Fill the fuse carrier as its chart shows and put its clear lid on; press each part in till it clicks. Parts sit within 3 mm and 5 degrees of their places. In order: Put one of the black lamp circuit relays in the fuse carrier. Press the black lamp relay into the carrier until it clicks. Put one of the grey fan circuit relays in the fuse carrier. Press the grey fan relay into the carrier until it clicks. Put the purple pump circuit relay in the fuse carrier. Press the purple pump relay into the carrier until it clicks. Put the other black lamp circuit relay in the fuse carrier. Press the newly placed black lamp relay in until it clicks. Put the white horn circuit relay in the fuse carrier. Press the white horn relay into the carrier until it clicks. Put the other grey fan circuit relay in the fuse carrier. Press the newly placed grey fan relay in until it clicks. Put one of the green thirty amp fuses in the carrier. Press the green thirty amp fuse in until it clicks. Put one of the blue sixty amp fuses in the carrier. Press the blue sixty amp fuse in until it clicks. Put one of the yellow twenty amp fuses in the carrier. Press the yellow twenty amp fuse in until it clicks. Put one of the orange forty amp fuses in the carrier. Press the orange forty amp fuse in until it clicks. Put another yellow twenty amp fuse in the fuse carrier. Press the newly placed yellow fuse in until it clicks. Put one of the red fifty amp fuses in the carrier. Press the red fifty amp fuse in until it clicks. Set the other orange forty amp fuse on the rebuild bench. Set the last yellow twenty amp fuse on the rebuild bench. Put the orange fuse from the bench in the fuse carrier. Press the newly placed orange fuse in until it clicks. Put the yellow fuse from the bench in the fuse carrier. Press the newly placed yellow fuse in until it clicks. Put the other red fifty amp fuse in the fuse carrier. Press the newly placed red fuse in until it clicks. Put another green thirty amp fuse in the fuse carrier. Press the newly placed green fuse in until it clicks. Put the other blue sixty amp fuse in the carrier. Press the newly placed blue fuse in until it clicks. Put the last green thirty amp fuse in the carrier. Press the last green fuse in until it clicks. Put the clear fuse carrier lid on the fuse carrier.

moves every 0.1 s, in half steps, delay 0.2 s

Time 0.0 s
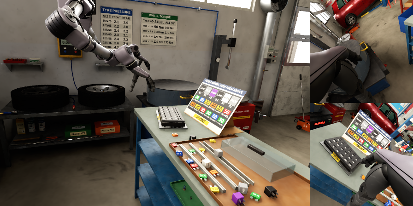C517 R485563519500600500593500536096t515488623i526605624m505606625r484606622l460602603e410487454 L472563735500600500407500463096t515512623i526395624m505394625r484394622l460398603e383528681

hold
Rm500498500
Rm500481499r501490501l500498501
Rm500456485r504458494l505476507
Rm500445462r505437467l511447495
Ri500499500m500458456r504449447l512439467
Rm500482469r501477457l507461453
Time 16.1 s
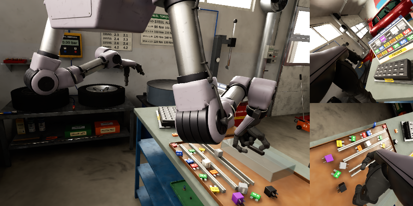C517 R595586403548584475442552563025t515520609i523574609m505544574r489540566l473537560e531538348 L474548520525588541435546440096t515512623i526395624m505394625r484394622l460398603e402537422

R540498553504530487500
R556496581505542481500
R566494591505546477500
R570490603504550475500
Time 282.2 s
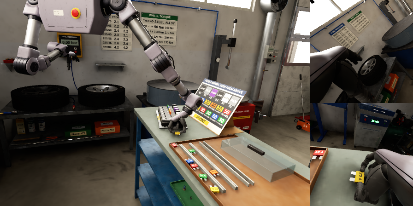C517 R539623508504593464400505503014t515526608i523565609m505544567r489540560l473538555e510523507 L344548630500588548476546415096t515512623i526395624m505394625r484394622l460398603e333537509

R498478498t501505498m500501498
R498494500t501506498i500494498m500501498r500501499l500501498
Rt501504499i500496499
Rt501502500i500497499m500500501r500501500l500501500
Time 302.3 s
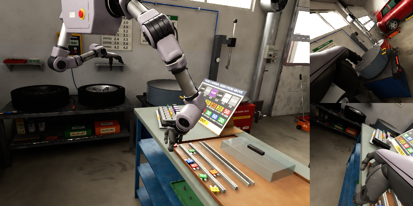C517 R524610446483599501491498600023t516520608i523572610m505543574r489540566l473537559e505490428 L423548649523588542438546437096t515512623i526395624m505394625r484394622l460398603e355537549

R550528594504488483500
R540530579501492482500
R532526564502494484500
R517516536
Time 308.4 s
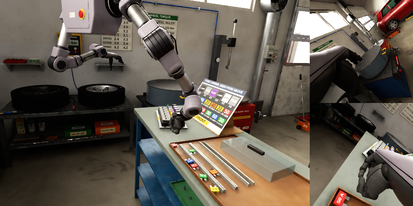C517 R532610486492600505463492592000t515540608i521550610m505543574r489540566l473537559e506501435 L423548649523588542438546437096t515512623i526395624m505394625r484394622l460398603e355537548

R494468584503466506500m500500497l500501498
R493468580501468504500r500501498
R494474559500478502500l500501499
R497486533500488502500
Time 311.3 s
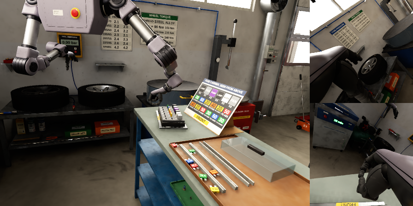C517 R503600562484599495406486531000t515539608i521550609m505543568r489541561l473539555e514514495 L342548629499588548477546414096t515512623i526395624m505394625r484394622l460398603e333537507

R492510517504492497500
R483520535508482497500
R473528552509476495500
R472530557509472493500
R472530561507470491500
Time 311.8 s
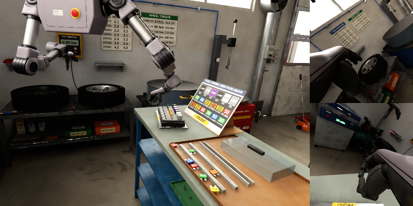C517 R501602565485599496404487525000t515539608i521550609m505543568r489541561l473539555e511519498 L342548628499588548477546414096t515512623i526395624m505394625r484394622l460398603e333537507

R471532563505470491500
R473532563505470491500
R474530560503470490500
R474528558501470490500
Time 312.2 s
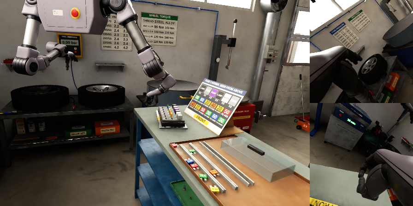C517 R496608578491600499401491504000t515539608i521550609m505543568r489541561l473539555e498531512 L341548629499588548477546414096t515512623i526395624m505394625r484394622l460398603e333537507

R477526552499476492500
R486534530499484494500
R496544511
R500546498
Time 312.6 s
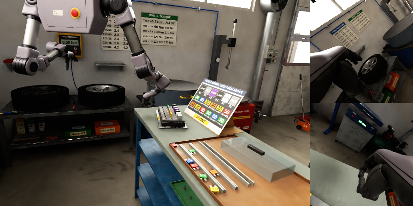C517 R491614589496600499401496485000t515539608i521550609m505543568r489541561l473539555e486536530 L341548629499588548477546414096t515512623i526395624m505394625r484394622l460398603e333537507

R500542500
R500530500
R500520500
R500510500
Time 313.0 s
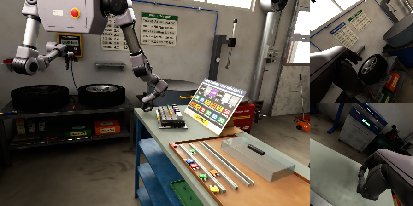C517 R490623590497600499402497482000t515539608i521550609m505543568r489541561l473539555e482536538 L341548628499588548477546414096t515512623i526395624m505394625r484394622l460398603e333537507

hold
hold
R500500498
R500496498i500499499
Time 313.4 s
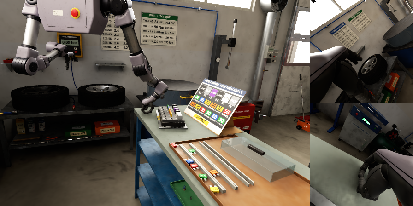C517 R490626591497600499402497482000t515539608i521550609m505543568r489541561l473539555e482536541 L341548629499588548477546414096t515512623i526395624m505394625r484394622l460398603e333537507

R500470500t500496501i500505500m500500501r500500501l500499501
R502444502502498500500t500487502i502516501m500500504r500499503l500499503
R509436493512492502500t500482501i502519500m500500506r500499505l500499504
R516442484523482507500t501486499i502519500
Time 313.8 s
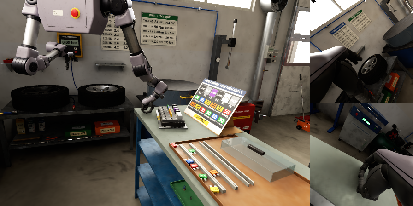C517 R490624591498600499402497482000t515539608i521551609m505543569r489541561l473539555e482536539 L341548629499588548477546414096t515512623i526395624m505394625r484394622l460398603e333537507

R530434473535470507500t500491500i501510500
R544422469543462506500t500496500
R555412464549454505500
R561406461549448503500
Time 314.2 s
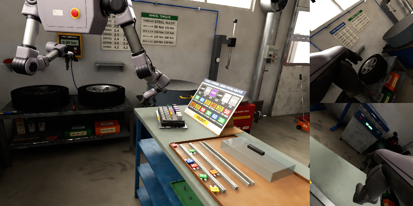C517 R493611589495599514405499470022t516522608i523573610m505543574r489540566l473538559e489536524 L341548629499588548477546414096t515512623i526395624m505394625r484394622l460398603e333537507

R561404463546446499500
R556408466542448496500
R547418473534452495500
R537434478524460497500
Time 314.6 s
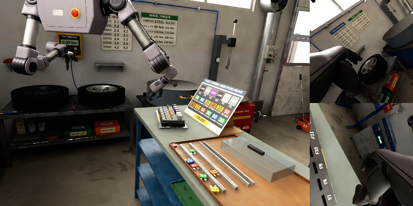C517 R504592582484590541420513442024t515520609i523573610m505543574r489540566l473538559e510521505 L342548628499588548477546414096t515512623i526395624m505394625r484394622l460398603e332537507

R521462489514476498500
hold
hold
hold
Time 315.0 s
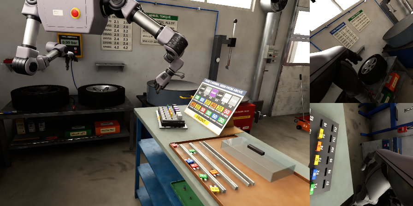C517 R512578578474582552439528426024t515520609i523573610m505543574r489540566l473538559e527499500 L342548629499588548477546414096t515512623i526395624m505394625r484394622l460398603e333537507

R486504530506502501500
R470508559510502503500
R452514588515502504500
R446516601515502504500
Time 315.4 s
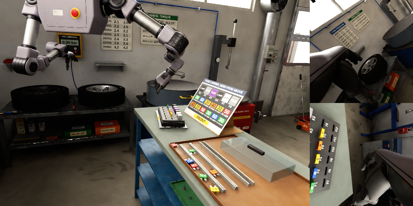C517 R511578580474581553439529426024t515520609i523573610m505543574r489540566l473538559e526501500 L342548628499588548477546414096t515512623i526395624m505394625r484394622l460398603e333537507

R440518614514504502500
R434516619512504500500
R432512619510504499500
R432510619508504497500
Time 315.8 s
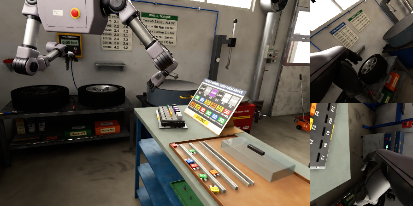C517 R500581600472574561437534430024t515520609i523573610m505543574r489540566l473538559e509523512 L341548628499588548477546414096t515512623i526395624m505394625r484394622l460398603e333537507

R429508622503502493500
R428506618501502492500
R426502616501502492500
R432502605501502490500
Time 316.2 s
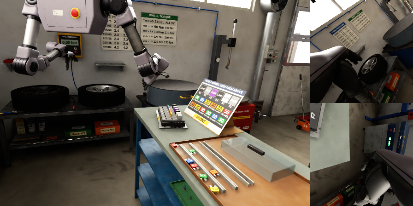C517 R487583624474571566436539433024t515520609i523573610m505543574r489540566l473538559e488535535 L341548629498588548477546414096t515512623i526395624m505394625r484394622l460398603e333537507

R440500590498500488500
R450498572499500490500
R472498541
R490500514499502496500
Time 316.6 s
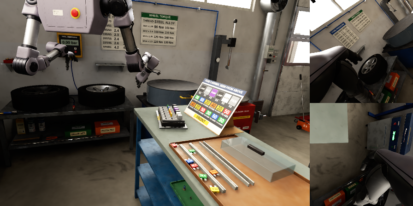C517 R472584646479572566439542433024t515520609i523573610m505543574r489540566l473538559e470532558 L341548629499588548477546414096t515512623i526395624m505394625r484394622l460398603e333537507

hold
hold
R519504475
R539508448498502498500
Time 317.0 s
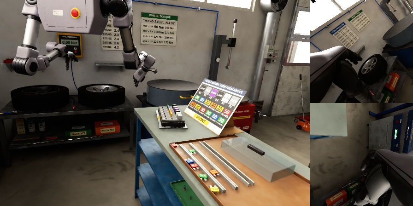C517 R469583651481574565440544433024t515520609i523573610m505543574r489540566l473538559e465530563 L341548628499588548477546414096t515512623i526395624m505394625r484394622l460398603e333537507

R557512419493502495500
R561510408493502495500
R568512397493500493500
R569512393491500491500
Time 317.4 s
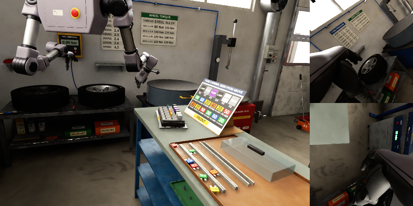C517 R475585642483575564440543433024t515520609i523573610m505543574r489540566l473538559e470534555 L341548628499588548477546414096t515512623i526395624m505394625r484394622l460398603e333537507

R571510391490500489500
R569506391490500489500
R568506387488500488500
R568504385488500488500
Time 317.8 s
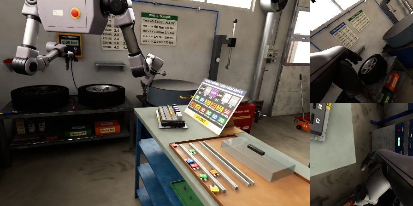C517 R489587621488579560442543431024t515520609i523573610m505543574r489540566l473538559e481537536 L341548629499588548477546414096t515512623i526395624m505394625r484394622l460398603e333537507

R564504388486500488500
R564502388486498486500
R563500392484498486500
R558500399484498486500
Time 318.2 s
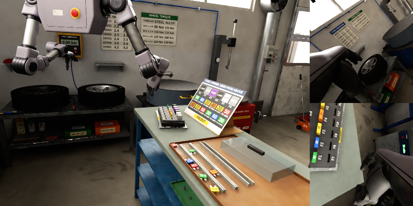C517 R504588597496585553446543428024t515520609i523573610m505543574r489540566l473538559e496532515 L341548629499588548477546414096t515512623i526395624m505394625r484394622l460398603e332537507

R552498412484498486500
R540498427486498490500
R523500460493498495500
hold
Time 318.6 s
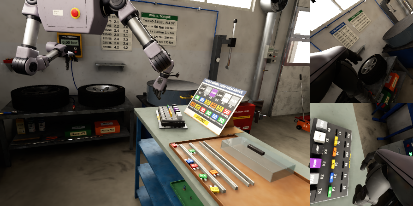C517 R516588576504590543451540422024t515520609i523573610m505543574r489540566l473538559e510520499 L342548628499588548477546414096t515512623i526395624m505394625r484394622l460398603e333537507

R500500500
hold
R502500498498504498500t500499500i500501500
R501502490493516497500t500495500i500505500
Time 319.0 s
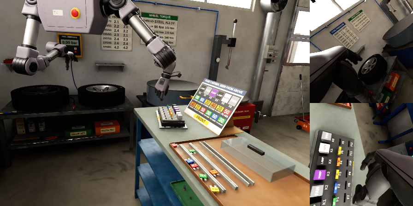C517 R519588571506591541453539421024t515520609i523573610m505543574r489540566l473538559e514515496 L341548629499588548477546414096t515512623i526395624m505394625r484394622l460398603e333537507

R501504480491532495500t500495501i500505501
R502504471487548492500
R503506467484558488500
R503506467484562488500
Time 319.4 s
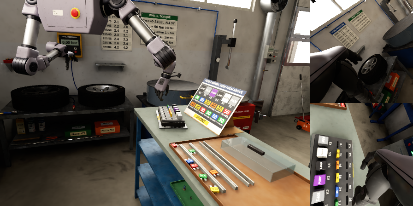C517 R519588569512592537445537425030t515516609i524577610m505543574r489540566l473538559e514515495 L341548629499588548477546414096t515512623i526395624m505394625r484394622l460398603e333537507

R505506463484566488500
R506506461482568486500
R504506461482570486500
R503508463484570486500
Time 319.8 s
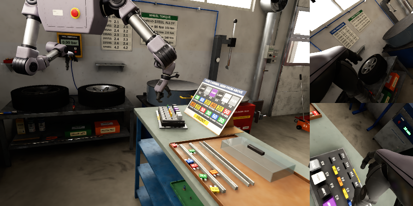C517 R521590561532593517421536450031t515515610i524578611m505543574r489540566l473538559e514513493 L341548629499588548477546414096t515512623i526395624m505394625r484394622l460398603e333537507

R507506463484568484500
R507506463482568484500
R507506465484568484500
R509508462484568484500
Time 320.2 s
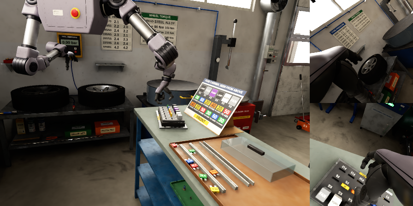C517 R522591552542590486409541489031t515515610i524578611m505543574r489540566l473538559e515511490 L341548629499588548477546414096t515512623i526395624m505394625r484394622l460398603e333537507

R509508462484568484500
R509508462481568483500
R509506462481566483500
R509508462483568480500
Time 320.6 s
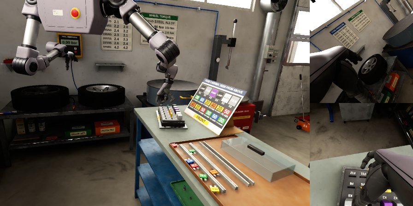C517 R524592543538581456418552526031t515515610i524578611m505543574r489540566l473538559e517508488 L341548628499588548477546414096t515512623i526395624m505394625r484394622l460398603e333537507

R511508462483568480500
R511510462483568480500
R511508462483566480500
R510508460481566479500
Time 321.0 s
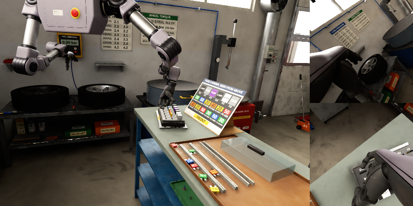C517 R525593535521570432445566551031t515515610i524578611m505543574r489540566l473538559e518505487 L341548628499588548477546414096t515512623i526395624m505394625r484394622l460398603e333537507

R510508460481566479500
R510510460481566479500
R509510462483562478500
R504506475490540485500
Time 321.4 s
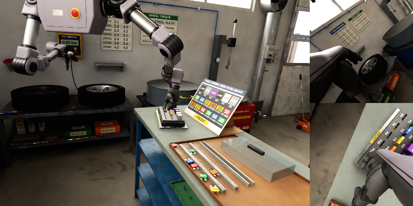C517 R526594526494559419483579559031t515515610i524578611m505543574r489540566l473538559e520502485 L341548629499588548477546414096t515512623i526395624m505394625r484394622l460398603e333537507

R501502490497516494500
hold
hold
R504504483493524491500
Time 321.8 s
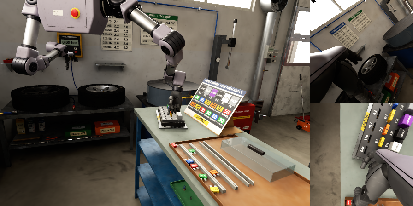C517 R527595521476554419508584554031t515515610i524578611m505543574r489540566l473538559e521499484 L341548628499588548477546414096t515512623i526395624m505394625r484394622l460398603e333537507

R508508469485550482500
R510512458480564477500
R508512456480566477500
R508512456480566477500
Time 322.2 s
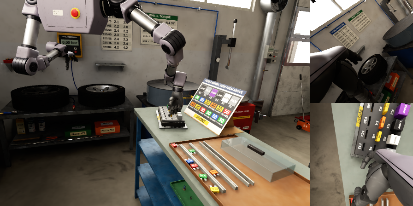C517 R527596518466552422522585547031t515515610i524578611m505543574r489540566l473538559e521498483 L341548629499588548477546414096t515512623i526395624m505394625r484394622l460398603e333537507

R510510456480564475500
R508510458480564475500
R506512457480564475500
R506512457480564475500
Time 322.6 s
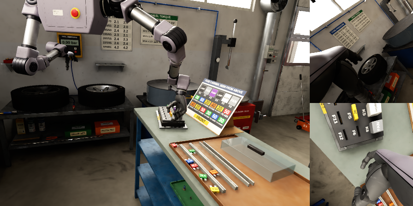C517 R528599509441550437552584517031t515515610i524578611m505543574r489540566l473538559e522495481 L341548629499588548477546414096t515512623i526395624m505394625r484394622l460398603e333537507

R506512457480564475500
R504512457480564475500
R504512457480564475500
R502512455478564473500
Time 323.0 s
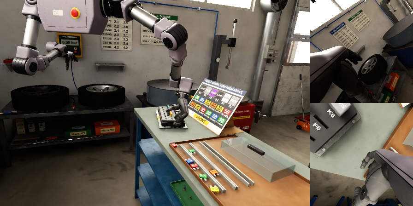C517 R528601502426555460565573479031t515515610i524578611m505543574r489540566l473538559e523492479 L341548629499588548477546414096t515512623i526395624m505394625r484394622l460398603e333537507

R502512457478564473500
R502512457480564473500
R500514458480564475500
R500514458480564475500
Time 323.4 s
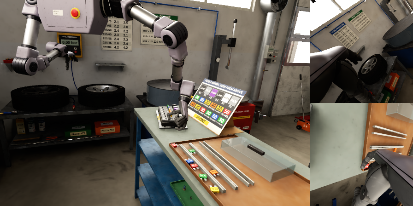C517 R529604494425565485559555440031t515515610i524578611m505543574r489540566l473538559e522490477 L341548629499588548477546414096t515512623i526395624m505394625r484394622l460398603e333537507

R498514460482564474500
R498514462482560474500
R497514464484558476500
R498514470487550480500
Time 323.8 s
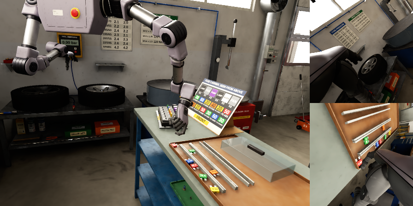C517 R529607486437577508533536413031t515515610i524578611m505543574r489540566l473538559e520489474 L341548629499588548477546414096t515512623i526395624m505394625r484394622l460398603e333537507

R499512476489542483500
R500508488493524491500
R499502496497508496500
hold
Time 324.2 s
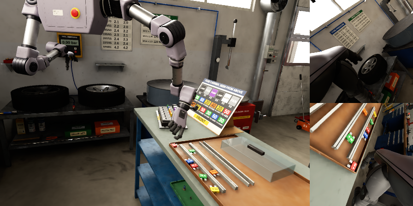C517 R529611480455587520503524403031t515515610i524578611m505543574r489540566l473538559e518489471 L341548628499588548477546414096t515512623i526395624m505394625r484394622l460398603e333537507

hold
R502520498
R502540498
R498544498
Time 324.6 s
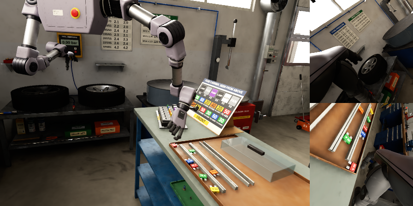C517 R529611480457588521500523403031t515515610i524578611m505543574r489540566l473538559e518489471 L341548628499588548477546414096t515512623i526395624m505394625r484394622l460398603e333537507

R498532500
R500520500500500500500
R500514500
R497510496
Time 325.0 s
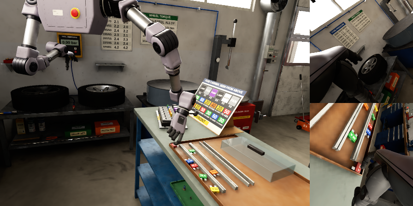C517 R530618479456588521500523403031t515515610i524578611m505543574r489540566l473538559e512500471 L341548629499588548477546414096t515512623i526395624m505394625r484394622l460398603e333537507

R495506495i500502501
R498504488
R501504482i500505502
R505504477i500506503
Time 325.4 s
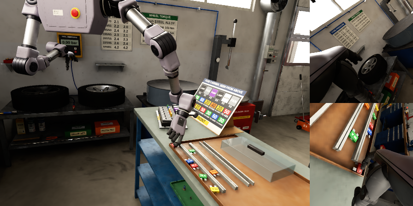C517 R529620479457588521500523403030t515515610i523575609m505543574r489540566l473538559e510502471 L342548629499588548477546414096t515512623i526395624m505394625r484394622l460398603e333537507

R507504477i501507503
R505504479i501508503
R505502479i501508503
R507500481i500501500
